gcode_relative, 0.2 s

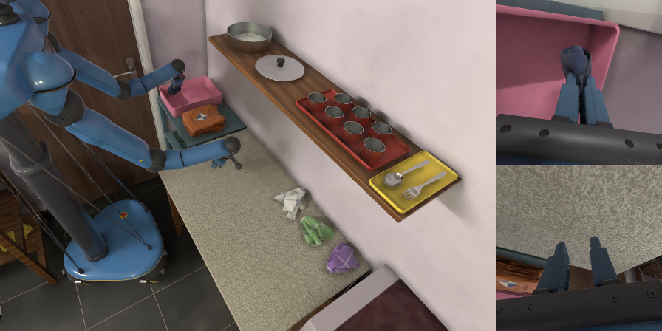R 573 -233 96, -13 45 -88, -82 -54 -16, 29. L 628 399 147, 2 54 -84, 4 84 54, 10. Base. Camera 144 -1072 1147, 40 53 -75, 84 -53 7

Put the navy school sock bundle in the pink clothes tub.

T2 G91 G1 X-1.7 Y11.0 Z-15.8 A2.6 B0.3 C0.6 S5.6
